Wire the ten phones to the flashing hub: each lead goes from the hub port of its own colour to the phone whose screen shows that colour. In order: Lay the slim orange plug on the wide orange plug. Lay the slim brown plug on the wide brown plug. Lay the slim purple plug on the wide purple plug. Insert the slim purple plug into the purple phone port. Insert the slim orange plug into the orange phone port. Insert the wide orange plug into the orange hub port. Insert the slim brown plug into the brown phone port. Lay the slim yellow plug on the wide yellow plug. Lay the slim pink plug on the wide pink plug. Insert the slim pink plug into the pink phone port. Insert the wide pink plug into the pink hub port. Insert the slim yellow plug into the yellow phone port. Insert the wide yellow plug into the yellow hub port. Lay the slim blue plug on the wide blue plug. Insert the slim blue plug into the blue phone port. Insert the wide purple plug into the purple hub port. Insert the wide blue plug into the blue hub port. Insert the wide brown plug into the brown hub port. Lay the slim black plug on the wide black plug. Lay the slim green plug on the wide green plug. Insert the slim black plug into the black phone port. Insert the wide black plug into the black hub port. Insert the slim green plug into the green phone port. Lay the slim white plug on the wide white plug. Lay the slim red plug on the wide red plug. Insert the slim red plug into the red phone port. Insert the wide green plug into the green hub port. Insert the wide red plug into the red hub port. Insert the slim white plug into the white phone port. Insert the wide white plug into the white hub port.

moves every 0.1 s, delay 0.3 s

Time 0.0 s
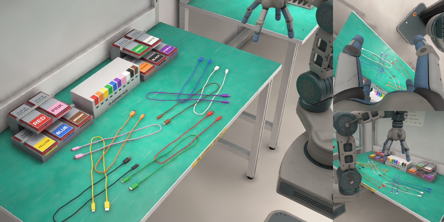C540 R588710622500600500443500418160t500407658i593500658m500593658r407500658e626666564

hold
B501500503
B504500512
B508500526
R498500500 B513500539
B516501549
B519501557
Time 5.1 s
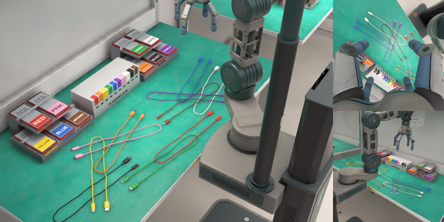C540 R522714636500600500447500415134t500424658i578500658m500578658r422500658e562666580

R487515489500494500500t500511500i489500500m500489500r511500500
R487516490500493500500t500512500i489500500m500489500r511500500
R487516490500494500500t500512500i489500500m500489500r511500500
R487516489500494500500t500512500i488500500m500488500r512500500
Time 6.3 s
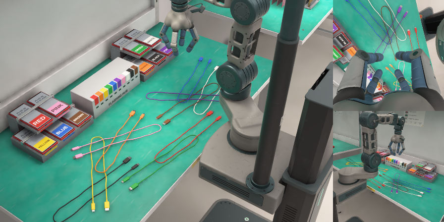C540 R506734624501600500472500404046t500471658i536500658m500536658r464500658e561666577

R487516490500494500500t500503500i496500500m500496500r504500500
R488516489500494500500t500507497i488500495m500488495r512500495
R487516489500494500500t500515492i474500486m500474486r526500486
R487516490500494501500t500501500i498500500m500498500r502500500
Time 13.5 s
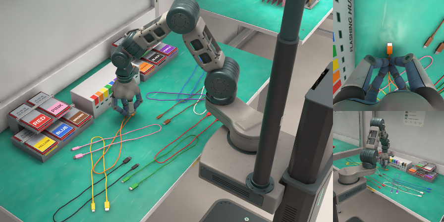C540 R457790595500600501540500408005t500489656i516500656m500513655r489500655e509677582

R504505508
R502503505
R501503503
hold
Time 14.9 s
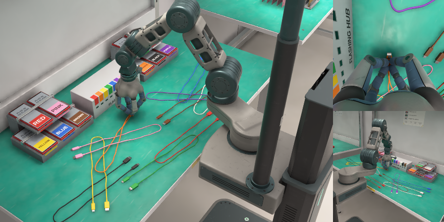C540 R459793601500600500539500408005t500489656i517500656m500513655r489500655e509678586

hold
R499497499i502500501
R499488496m500501500r499500500
R497480492
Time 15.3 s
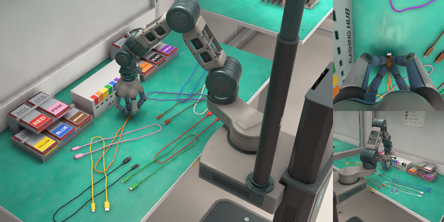C540 R459793601500600500539500408021t500479657i520500657m500520657r480500657e509678586

R495477488
R494480487
R495487490
R498493494
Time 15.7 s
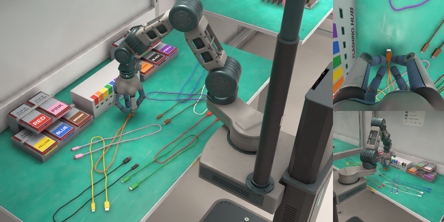C540 R458787599500600500539500408023t500479657i522500658m500521658r478500658e512677584

R499497497
hold
R500499500
hold
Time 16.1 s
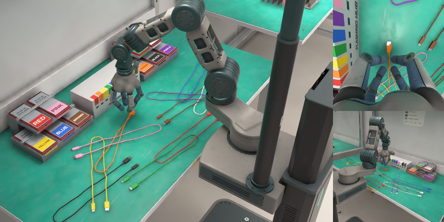C540 R457782595500600500539500408023t500479657i522500658m500521657r478500658e513674581

hold
hold
R503501501500510500500
R508501502500522500500
R512501503500533500500
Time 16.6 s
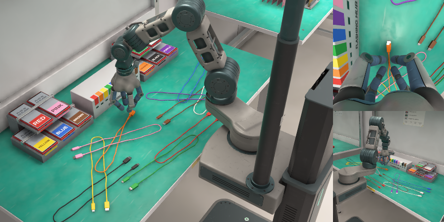C540 R457782595500600500539500408023t500479657i522500658m500521657r478500658e514674581

R515501504500540500500
R516501504501544500500
R517501505500546500500
R517501505500547500500
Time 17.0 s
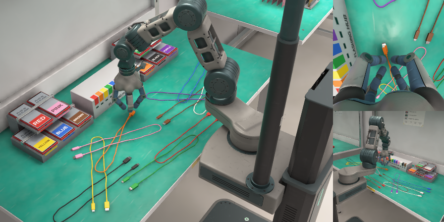C540 R459782595500600500519500402023t500479657i522500658m500521657r478500658e515673581

R517501504500547500500
R517501504500546499500
R518501505500546499500
R518501505500547500500
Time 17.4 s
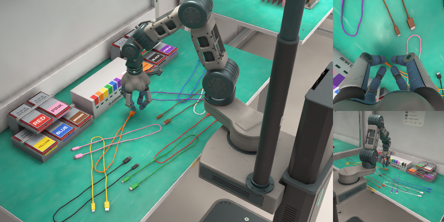C540 R467783598499600500447500415023t500479657i522500658m500521657r478500658e520671580

R517501504500547500500
R517501504500546500500
R517501505500546500500
R517501505500547500500
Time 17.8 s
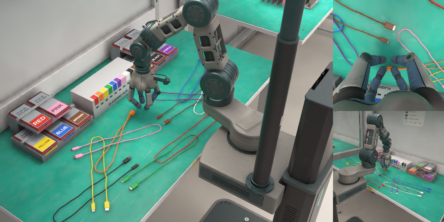C540 R474783600500600500405500468023t500479657i522500658m500521657r478500658e524669579

R517501504500547500500
R516501504500546500500
R517501505499546500500
R517501505499546500500
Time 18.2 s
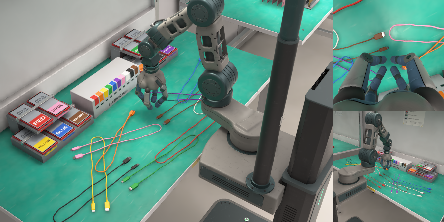C540 R482784602500600500407500536023t500479657i522500658m500521657r478500658e527668577

R517501504500545499500
R513500503500536499500
R509500502500525500500
R506500502500515500500
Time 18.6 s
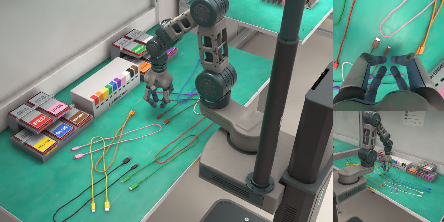C540 R489784604499600500451500587023t500479657i522500658m500521657r478500658e530667575

R503500501500509500500
hold
R500500500500501500500
hold
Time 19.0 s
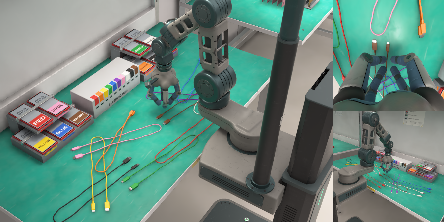C540 R493784605500600500489500599023t500479657i522500658m500521657r478500658e531667573

hold
hold
R497506495501501500500
R493513489501503500500
R490520485500503500500
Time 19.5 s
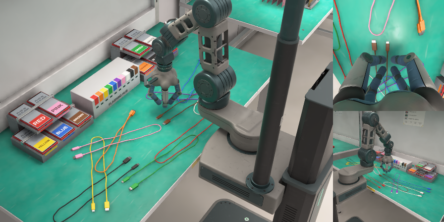C540 R493784605500600500493500600023t500479657i522500658m500521657r478500658e531667573

R490523485500503500500
R494521490
R497517495
R499511499
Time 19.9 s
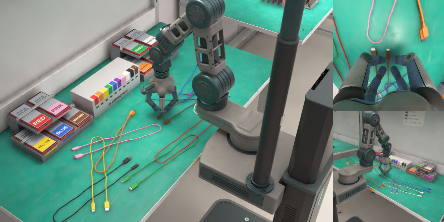C540 R490791600500600500496500600023t500479657i522500658m500521657r478500658e526667573

R500507500
Rt500504500i495500500m500495500r504500500
hold
hold
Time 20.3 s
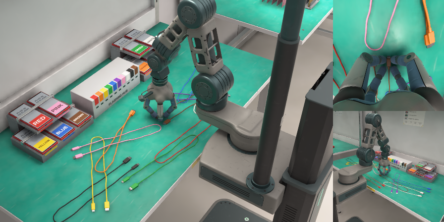C540 R489796598500600501498499600023t500479657i521500657m500521657r478500657e519669576

Rt500505500i494500500m500494500r506500500
Rt500505500i493500499m500493499
Rt500499500i498500499r507500499
Rm500491499r508500499
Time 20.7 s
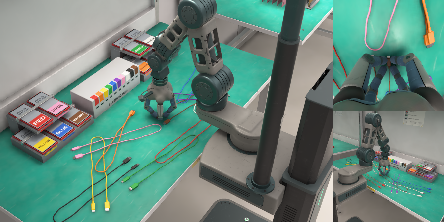C540 R489796598499600501498499600019t500482657i521500658m500520658r479500658e520669576

Rm500498499
Rr508500499
Rr508500499
hold
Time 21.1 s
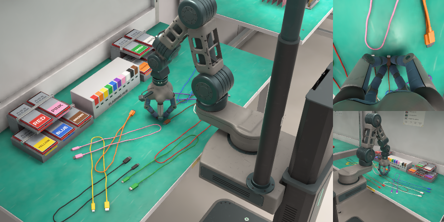C540 R489795598500600501498499600015t500482658i520500658m500516659r481500659e520669576

Rr507500499
Rr508500499
hold
Rr508500499
Rt500503498i494500497m500494497r507500496
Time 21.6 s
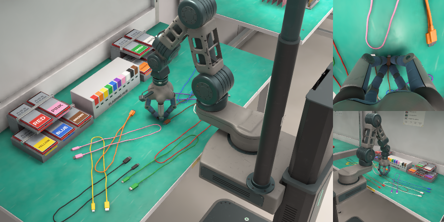C540 R490795599501600501498499600015t500482658i520500658m500516658r484500659e519669576

Rt500505498i491500496m500491496r510500495
Rr510500495
hold
hold
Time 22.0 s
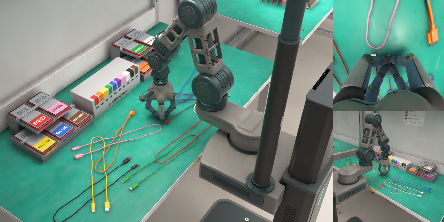C540 R490796599502600501498499600011t500483657i519500657m500514657r485500658e519669576

R497504500e508501513
R502500499500499502500e521500518
R507497498e524498512
R510494497499499501500e522497505
R510492497t500502499i495500498m500495498r507500497e521497503
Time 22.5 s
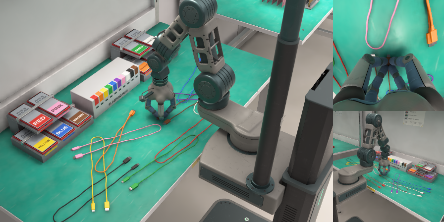C540 R490796599501600501498499600009t500484656i516500656m500513656r487500657e521669577

R512492499500498500500t500503499i494500498m500494497r508500496e523497504
R518493499500498500500t500504498i493500497m500493496r509500495e529498507
R522495497499498500500t500505497i492500496m500492495r510500494e531499507
R518497497499498500500t500506497i491500495m500491495r511500493e524499505
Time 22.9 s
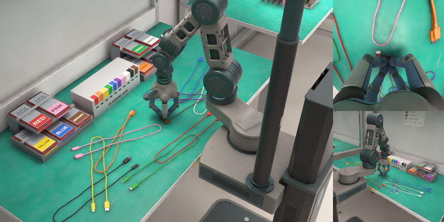C540 R493794598500600500497500600006t500486656i514500655m500511656r490500657e530668581

R510499498i490500495m500490495r512500493e514500503
R504500500i490500494m500490494e506500502
R502500500t500507496i489500494r513500493e503500502
R501500500m500489494e501500501
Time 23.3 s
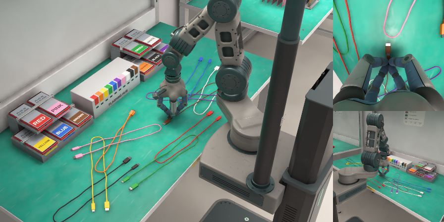C540 R501791597500600500493500600005t500486656i514500656m500510655r490500656e542668583

hold
Ri488500493r514500492
Rt500508496m500488493
hold
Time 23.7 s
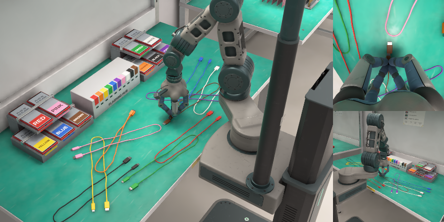C540 R503791597500600500493500600005t500486656i514500656m500510655r491500656e544668584

Ri487500493
R498501499t500509496m500487493r515500491
R494504494i486500492m500487492
R490507490e489503502
R488508489e489505503
R491507491
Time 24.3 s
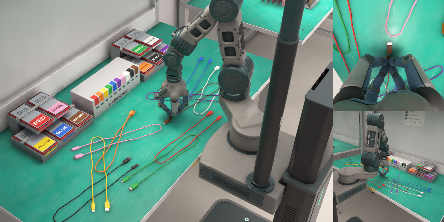C540 R502791597500600500493500600005t500486656i514500656m500510655r491500656e543668584

R494506494
R495507495
hold
hold
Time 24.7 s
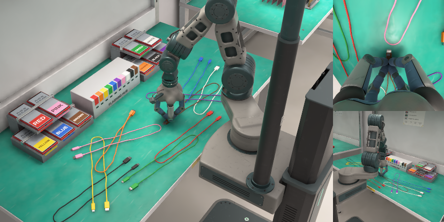C540 R499793593501600500493500600005t500486656i514500656m500510655r491500656e539669584

R499500500500500500500
hold
hold
hold
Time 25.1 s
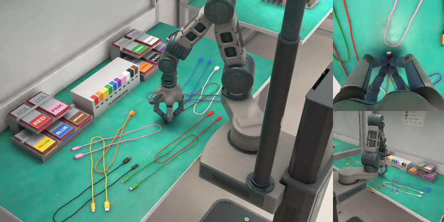C540 R498794592500600500494500600005t500486656i514500656m500510655r491500656e538670584

hold
R500500500
hold
Rm500488492r514500491
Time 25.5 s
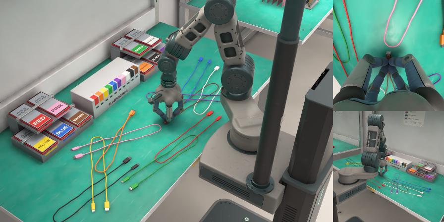C540 R497793592500600500493500600005t500486656i514500656m500510655r491500656e539669584

Rm500489492r513500491
Ri487500493m500489493
Rt500504498i493500496m500497497r505500496
Rt500497500i502500500m500508501r493500500
Rt500493501i507500502m500514503r486500502
Rt500492502i508500502
Ri506500502m500507502
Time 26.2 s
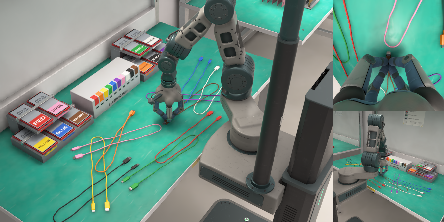C540 R498793592500600500494500600005t500486656i514500656m500510654r490500655e539669584

R501498501t500498501r497500501
R503492502
R505485505500499501500m500500501r501500500e522498501
R508480509e529498502
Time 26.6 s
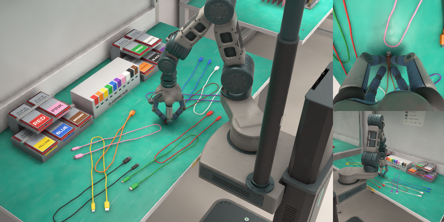C540 R498793592500600500494500600025t500478658i521500657m500523657r478500657e539669584

R511480510m500499500e527498502
R507486508e518498501
R504493505m500499500r501500500
R502497502m500499500
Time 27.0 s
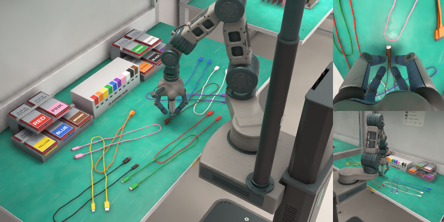C540 R500786595499600500493500600026t500478658i522500658m500523658r478500657e547668584

hold
hold
R500500500
hold
